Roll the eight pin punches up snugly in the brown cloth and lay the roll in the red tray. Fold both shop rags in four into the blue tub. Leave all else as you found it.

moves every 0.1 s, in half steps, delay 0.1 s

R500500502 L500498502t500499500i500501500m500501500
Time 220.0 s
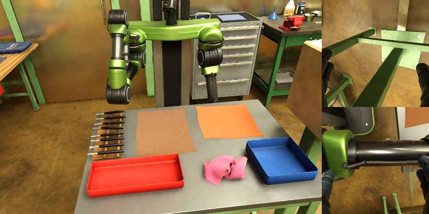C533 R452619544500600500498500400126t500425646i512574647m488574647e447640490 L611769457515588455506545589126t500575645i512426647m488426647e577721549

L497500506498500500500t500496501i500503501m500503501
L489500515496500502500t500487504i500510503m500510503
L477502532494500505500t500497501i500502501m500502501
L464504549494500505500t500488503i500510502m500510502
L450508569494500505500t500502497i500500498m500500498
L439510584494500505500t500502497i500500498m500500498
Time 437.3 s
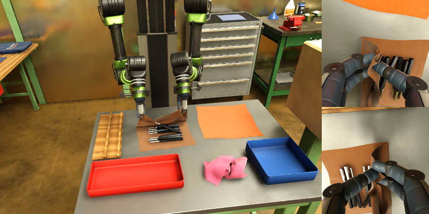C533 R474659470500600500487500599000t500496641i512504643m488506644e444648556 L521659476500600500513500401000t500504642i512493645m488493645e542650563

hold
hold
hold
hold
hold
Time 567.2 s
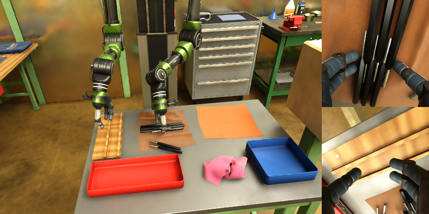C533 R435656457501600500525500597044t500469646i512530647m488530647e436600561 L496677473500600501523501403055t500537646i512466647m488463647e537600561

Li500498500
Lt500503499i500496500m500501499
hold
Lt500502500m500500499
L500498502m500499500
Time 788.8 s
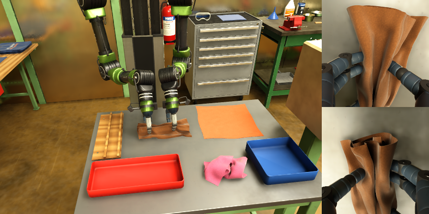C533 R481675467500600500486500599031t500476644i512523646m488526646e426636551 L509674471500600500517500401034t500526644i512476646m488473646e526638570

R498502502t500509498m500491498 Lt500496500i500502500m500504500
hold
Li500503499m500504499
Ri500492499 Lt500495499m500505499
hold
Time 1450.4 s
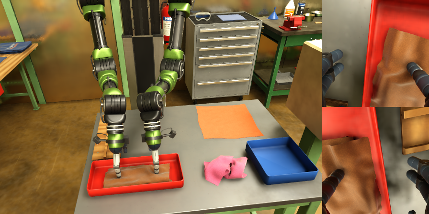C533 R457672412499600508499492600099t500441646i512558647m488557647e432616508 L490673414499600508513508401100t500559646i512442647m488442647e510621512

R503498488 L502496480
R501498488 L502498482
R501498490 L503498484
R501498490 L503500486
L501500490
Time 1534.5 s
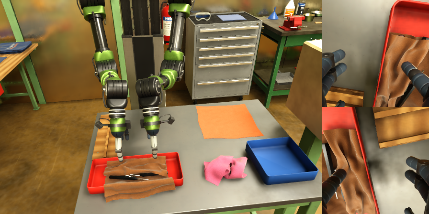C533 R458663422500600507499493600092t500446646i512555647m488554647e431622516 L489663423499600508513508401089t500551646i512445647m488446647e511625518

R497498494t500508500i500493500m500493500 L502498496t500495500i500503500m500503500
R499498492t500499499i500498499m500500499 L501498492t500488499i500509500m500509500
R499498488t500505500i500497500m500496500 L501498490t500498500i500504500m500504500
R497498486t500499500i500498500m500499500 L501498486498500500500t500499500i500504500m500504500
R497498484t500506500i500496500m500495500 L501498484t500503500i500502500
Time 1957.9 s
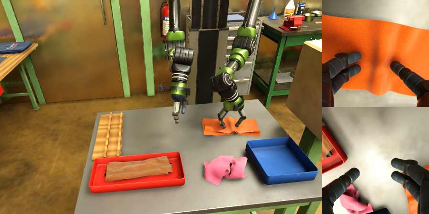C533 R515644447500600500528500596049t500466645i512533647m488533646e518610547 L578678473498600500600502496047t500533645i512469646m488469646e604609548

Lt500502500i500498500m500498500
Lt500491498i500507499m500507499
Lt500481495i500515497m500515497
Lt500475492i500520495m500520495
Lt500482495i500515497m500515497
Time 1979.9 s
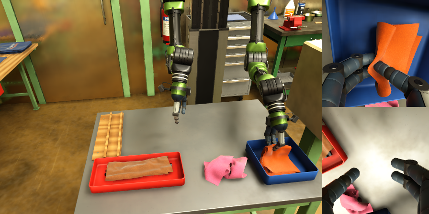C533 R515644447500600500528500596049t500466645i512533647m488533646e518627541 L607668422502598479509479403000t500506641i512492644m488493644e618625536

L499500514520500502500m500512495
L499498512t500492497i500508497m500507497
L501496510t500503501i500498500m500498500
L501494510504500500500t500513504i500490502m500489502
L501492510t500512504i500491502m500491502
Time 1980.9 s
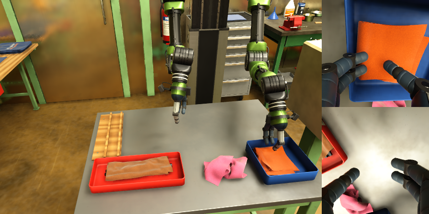C533 R515644447500600500528500596049t500466645i512533647m488533646e518627541 L607667425501599490509490401025t500522646i512480647m488479647e618624534

L500476520t500503500i500497500m500497500
L498478520
L498474518t500503500i500497500m500497500
L495468514500498500500i500498500
L493458511t500502500i500497500m500497500
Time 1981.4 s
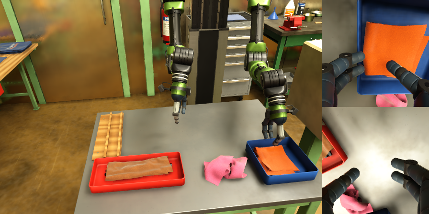C533 R515644447500600500528500596049t500466645i512533647m488533646e518627541 L606662429501599490509490401034t500526646i512475647m488475647e618625536

L489448507500496500500
L486444505500496500500t500502500i500498500m500497500
L488448505500496500500t500502500i500498500m500498500
L492458505500496500500
L496472504
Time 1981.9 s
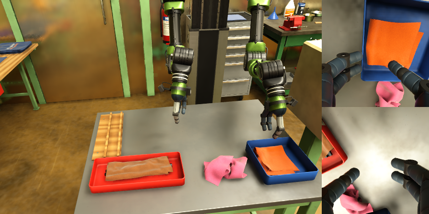C533 R515644447500600500528500596049t500466645i512533647m488533646e518627541 L604653430501599490511490401041t500529646i512472647m488471647e617624535

hold
L498494502
hold
hold
hold
L506502495496500500500t500497499i500502499m500502499
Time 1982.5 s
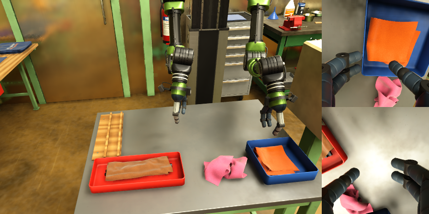C533 R515644447500600500528500596049t500466645i512533647m488533646e518627541 L604650430501599490513490401042t500530646i512471647m488471647e616624534

L513508485492500499500t500491497i500507498m500507498
L523516470490500499500t500495500i500505500m500505500
L530524455488500499500t500497501i500507501m500504501
L537530445488500499500t500498501i500503501m500503501
L541536440486500499500t500496500i500504500m500505500
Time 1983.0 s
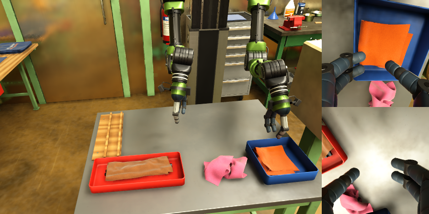C533 R515644447500600500528500596049t500466645i512533647m488533646e518627541 L607653425502599485513485402030t500524645i512478647m488476647e618624534

L539540444486500497500t500495500i500505500m500505500
L536542451488500497500t500496500i500505500m500505500
L529542459490500499500t500496500i500505500m500505500
L525544468t500497499i500503499m500503499
L520548474t500490496i500508497m500508497
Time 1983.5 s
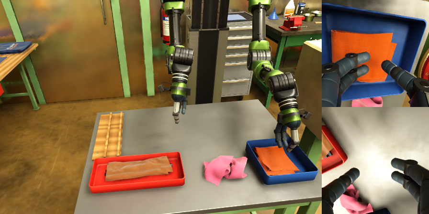C533 R515644447500600500528500596049t500466645i512533647m488533646e518627541 L614661414503597477512477403017t500518645i512484647m488484647e620621530

L516548477t500498499i500502499m500502499
L513546483t500492497i500507498m500507498
L511542487t500503503i500497502m500498502
L507532493t500498500i500502500m500502500
L504524498t500505503i500496502m500496502
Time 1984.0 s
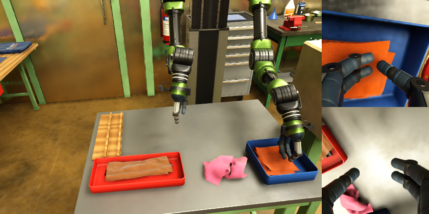C533 R515644447500600500528500596049t500466645i512533647m488533646e518627541 L617671409503597477513477404007t500512644i512488645m488488645e621619527

L500518502
L500516502
L500512502m500499500
L500508502
hold
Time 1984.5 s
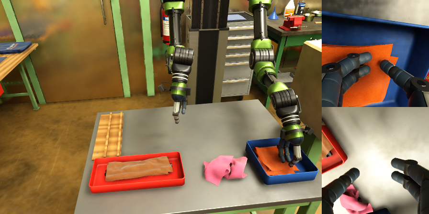C533 R515644447500600500528500596049t500466645i512533647m488533646e518627541 L617675409503597476512476404013t500515646i512486647m488486647e621618526

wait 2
L498500502
hold
L496500500
L496500498i500499500
L494500497
L492500495
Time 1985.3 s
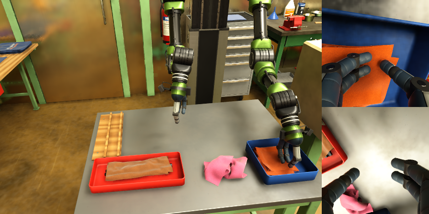C533 R515644447500600500528500596049t500466645i512533647m488533646e518627541 L617675409503597476512476404012t500515646i512486646m488486646e621618525

L492500495
L492498495
hold
L496500498i500498501
hold
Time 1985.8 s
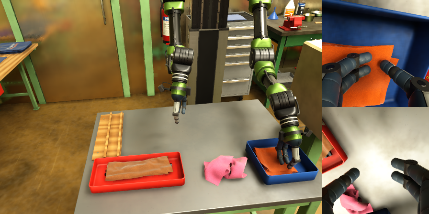C533 R515644447500600500528500596049t500466645i512533647m488533646e518627541 L615675407503597476512476404012t500515646i512486646m488486646e620616524

hold
Lm500499501
Li500498501
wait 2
Li500498501
L504500504
L508500503
L512500505
L514500505
L515500507i500498501
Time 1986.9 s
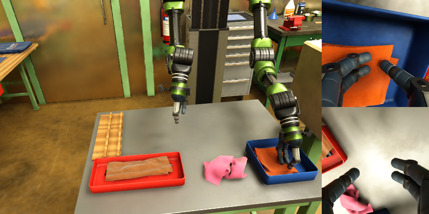C533 R515644447500600500528500596049t500466645i512533647m488533646e518627541 L616675407503597476512476404013t500515646i512486647m488485647e621616524

L514500505
L510500505
L508496503
L504490504m500500499
L502482502i500498500
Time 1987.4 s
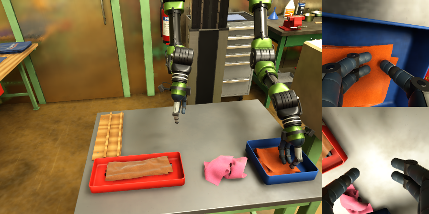C533 R515644447500600500528500596049t500466645i512533647m488533646e518627541 L618675408503597476512476404013t500515646i512485647m488485647e621617524

L500472502t500502500i500496500m500498500
L498458504i500498500
L497446506t500503500i500498500m500497501
L491430511m500497500
L487420513t500503500i500498500m500496500
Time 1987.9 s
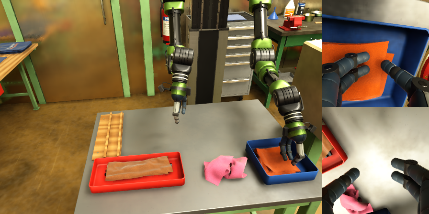C533 R515644447500600500528500596049t500466645i512533647m488533646e518627541 L618669408503597476513476404017t500518646i512482647m488484647e622617525

L481420516t500503500
L477426516t500503500i500497500m500497500
L461440515t500504500i500496500m500496500
L441452515m500497500
L411464516t500505500i500494500m500495500
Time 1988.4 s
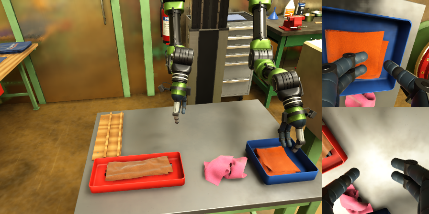C533 R515644447500600500528500596049t500466645i512533647m488533646e518627541 L614655410503597476513476404026t500522646i512479647m488479647e620618526

L387468516t500503500i500497500m500497500
L371474517t500506500i500494500m500494500
L371476517t500503500i500497500m500497500
L391482514t500507500i500493500m500493500
L417486511
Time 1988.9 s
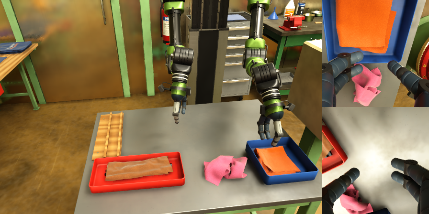C533 R515644447500600500528500596049t500466645i512533647m488533646e518627541 L593649413503597476512476404039t500529646i512472647m488472647e611616526

L451492508
L474496506
hold
L498498502500500500500
hold
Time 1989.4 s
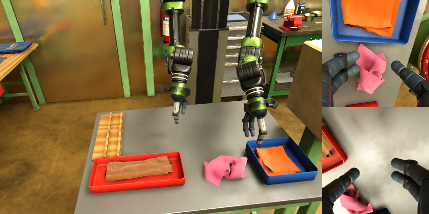C533 R515644447500600500528500596049t500466645i512533647m488533646e518627541 L582648414503597476512476404049t500534646i512467647m488467647e606615525

hold
B500496500
B500486500
B500471500
B500457500
B500447500
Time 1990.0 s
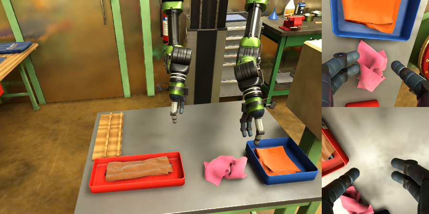C533 R511643447500600500528500596049t500466645i512533647m488533646e512627541 L578648414502597477513476404050t500534646i512467647m488467647e600614525

B500444500
B500447499
B500455499
B500468500
B500484501
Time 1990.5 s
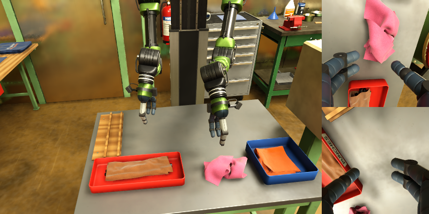C533 R481644448501600500528500596049t500466645i512533647m488533646e485627542 L548648415504597476512476404050t500534646i512467647m488467647e573614526

B505496500
B515499500
B527498500
B535496500
B538496500
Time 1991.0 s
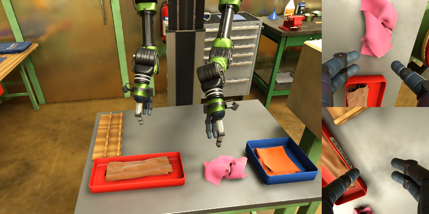C533 R480643443500600499528501596049t500466645i512533647m488533646e481627536 L546647411503597476513476404050t500534646i512467647m488467647e569614520

B534496500
B523497500
B510499500
hold
hold
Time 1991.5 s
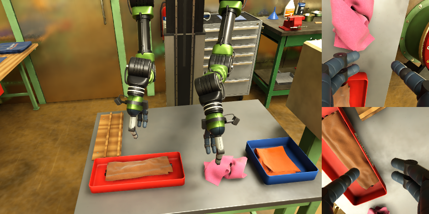C533 R476645427501600501528499596049t500466645i512533647m488533646e479627523 L542649394503597477512477404050t500534646i512467647m488467647e567615507

hold
hold
hold
R500500498
hold
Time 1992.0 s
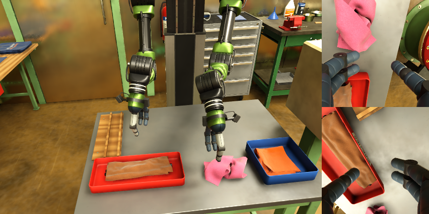C533 R476644428500600500528500596049t500466645i512533647m488533646e479627522 L543648395503597477512476404050t500534646i512467647m488467647e567614506

hold
hold
hold
hold
hold
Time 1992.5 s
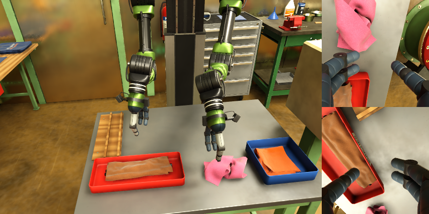C533 R476644429500600500528500596049t500466645i512533647m488533646e479627523 L543648396503597476512476404050t500534646i512467647m488467647e567614507

hold
hold
R500496504e499504494 L500496504e500504496
Re501510490 Le497510494
Re501518486 Le497518492
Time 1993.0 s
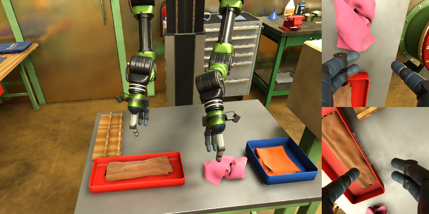C533 R476644428500600500528500596049t500466645i512533647m488533646e479627523 L543648396503597476512476404050t500534646i512467647m488467647e567615507

Re500524482 Le497524490
Re500528478 Le497530488
Re502532476 Le497536486
R502496502e502534472 Le497538484
Re501536470 Le495538484
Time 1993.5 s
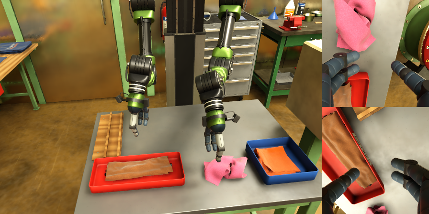C533 R476644428500600500528500596049t500466645i512533647m488533646e479632520 L543648396503597476512476404050t500534646i512467647m488467647e566620505

Re502536472 Le494538482
Re502532472 Le495534484
Re500530474 Le497532484
R500498502e500524478 Le497526486
Re500520482 Le497520488
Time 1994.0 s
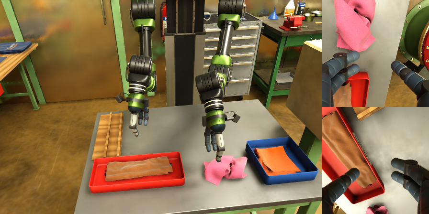C533 R476644428500600500528500596049t500466645i512533647m488533646e479639515 L543648396503597476512476404050t500534646i512467647m488467647e565628503

R500500504 L502500502
Re499508490 Le499508494
hold
hold
hold
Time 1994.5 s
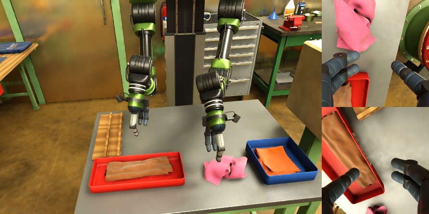C533 R476644429500600500528500596049t500466645i512533647m488533646e479642512 L543648396503597476512476404050t500534646i512467647m488467647e565631502

hold
L502502502508496501500t500498499i500502499m500501499
L502508500518492504500t500493498i500506498m500505499
L504518498525488506500t500496500i500504500m500503500
L506528495529486508500t500495500i500504500m500504500
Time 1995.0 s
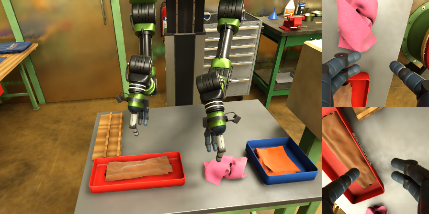C533 R476644429500600500528500596049t500466645i512533647m488533646e479643512 L543648396503598482515482403043t500530645i512471646m488470646e565630500

L508536495529486508500t500489497i500509498m500509498
L508542495529486508500t500496500i500504500m500504500
L508546495529486508500i500500501m500500501
L508548495529486506500t500496500i500503500m500503500
L506548495529486508500t500500501i500500501m500500501
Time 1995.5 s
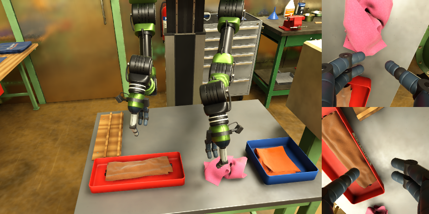C533 R476644428500600500528500596049t500466645i512533647m488533646e479643512 L544657395499600502525502403032t500524645i512475646m488475646e565621493

L506548497527488506500t500494499i500506499m500506499
L504544502520490504500t500501501i500501501m500502501
L502542504t500495499i500504499m500504499
L501540506t500503501i500499501m500500501
L501538506t500502500i500499500
